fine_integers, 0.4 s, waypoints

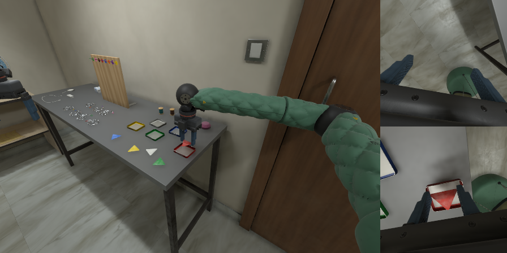R 718 -101 45, 0 0 -100, -71 -70 0, 49. L 723 493 204, 0 0 -100, 0 -100 0, 110. Camera 151 -13 451, 85 -15 -50, -17 -99 0
71800,-10093,4480,28967,-12126,-31,4871,72345,49268,20445,31401,-7,-34,11000

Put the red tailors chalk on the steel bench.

76705,-14180,4724,28979,-12143,-31,4335,72350,49273,20436,31410,-6,-18,11000
